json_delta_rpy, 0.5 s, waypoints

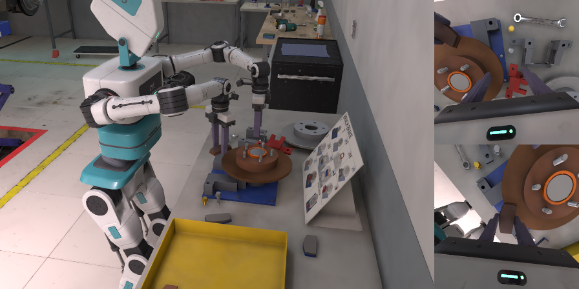R 417 11 143, 0 1 -100, 81 -59 0, 43. L 537 175 166, 0 0 -100, -10 99 0, 92. Base. Camera 787 -1358 909, -24 85 -47, 96 27 0

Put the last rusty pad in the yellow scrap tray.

{"right": {"position": {"x": -0.2, "y": 2.2, "z": 0.7}, "rotation": {"roll": -0.3, "pitch": 0.1, "yaw": 0.0}, "grip": 0.26}, "left": {"position": {"x": -0.3, "y": 2.2, "z": -0.5}, "rotation": {"roll": -0.2, "pitch": -0.1, "yaw": 0.0}}, "base": {"forward": -5.9, "left": 0.1, "turn_left": -2.0}}
